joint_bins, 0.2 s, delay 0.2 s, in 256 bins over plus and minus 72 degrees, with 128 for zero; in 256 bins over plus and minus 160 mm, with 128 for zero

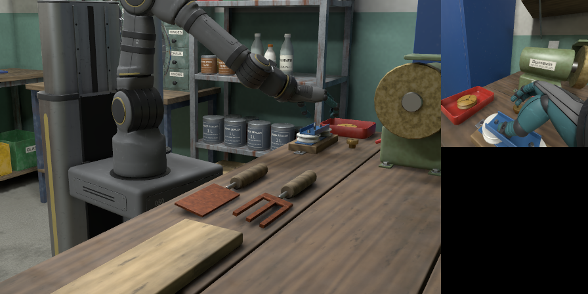R joints 9 -5 36 132 103 29 -69, 383 303 82, -10 68 -73, 93 32 17, 46, tips 13 10 104, 18 68 105, 4 70 105. Torso joints 393. Base. Camera 1025 -797 312, -64 73 -25, 75 66 0

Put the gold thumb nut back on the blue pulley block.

126 135 128 119 109 127 133 151 128 128 128 128 128 128 128 128 128 128 128 128 128
